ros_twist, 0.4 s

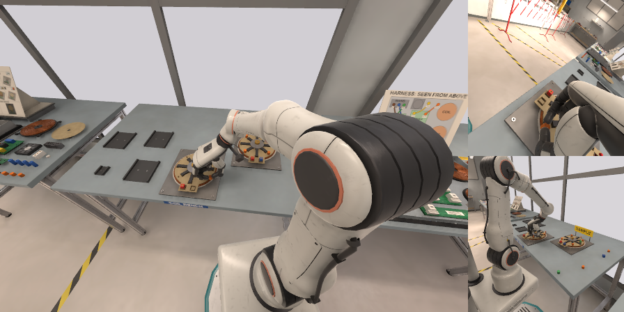R 436 195 53, -2 -2 -100, -1 100 -2, 1, tips 25 49 154, 26 80 156, 9 64 89, -15 60 80, -31 59 72. Base. Head -8 47. Camera 20 146 631, 68 -10 -73, -14 -99 0

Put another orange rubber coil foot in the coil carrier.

twist: {linear: {x: 0.036, y: 0.059, z: -0.030}, angular: {x: 0.00, y: 0.00, z: 0.00}}
gripper: {position: 0.000}
thumb: {thumb_x: 0.000, thumb_y: 0.000, thumb_z: 0.000}
index: {index_x: 0.000, index_y: 0.000, index_z: 0.000}
middle: {middle_x: 0.000, middle_y: 0.000, middle_z: 0.000}
ring: {ring_x: 0.000, ring_y: 0.000, ring_z: 0.000}
little: {little_x: 0.000, little_y: 0.000, little_z: 0.000}
cmd_vel: {linear: {x: 0.000, y: 0.000}, angular: {z: 0.000}}
head: {pan: 0.00, tilt: 0.00}
